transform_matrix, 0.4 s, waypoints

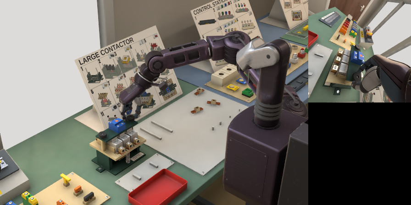R 539 -11 132, 0 0 -100, 42 91 0, 13, tips 13 21 104, 13 57 105, 5 37 54, -8 34 49, -18 33 45. Base. Camera -394 896 979, 58 -63 -52, -74 -67 -1
matrix: -0.909 0.418 0.004 0.539 0.418 0.909 -0.004 -0.011 -0.005 -0.002 -1.000 0.132; gripper: 0.013; thumb: 0.013 0.021 0.104; index: 0.013 0.057 0.105; middle: 0.005 0.037 0.054; ring: -0.008 0.034 0.049; little: -0.018 0.033 0.045
base: 0.000 0.000 0.000

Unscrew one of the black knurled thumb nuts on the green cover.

matrix: -0.415 0.910 0.001 0.538 0.910 0.415 0.001 -0.011 0.001 0.001 -1.000 0.132; gripper: 0.017; thumb: 0.013 0.018 0.104; index: 0.013 0.059 0.105; middle: 0.005 0.036 0.056; ring: -0.008 0.034 0.050
